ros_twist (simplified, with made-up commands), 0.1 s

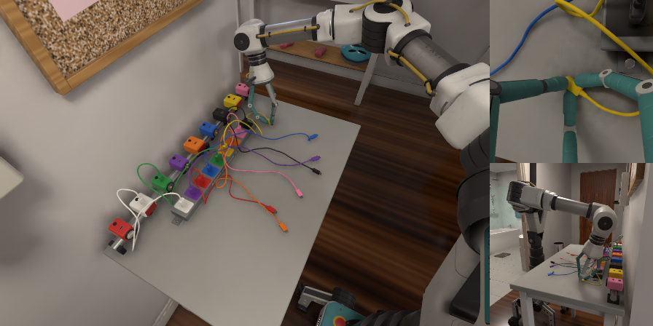R 563 -464 12, -32 19 -93, 79 -48 -37, 9, tips 0 -11 197, 12 4 198, -10 3 198. Base. Camera 277 201 681, 32 -53 -79, -88 -47 -4

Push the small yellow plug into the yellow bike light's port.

twist: {linear: {x: 0.000, y: 0.000, z: 0.000}, angular: {x: 0.00, y: 0.00, z: 0.00}}
gripper: {position: 0.000}
thumb: {thumb_x: 0.000, thumb_y: 0.000, thumb_z: 0.000}
index: {index_x: 0.000, index_y: 0.000, index_z: 0.000}
middle: {middle_x: 0.000, middle_y: 0.000, middle_z: 0.000}
cmd_vel: {linear: {x: 0.000, y: 0.000}, angular: {z: 0.00}}
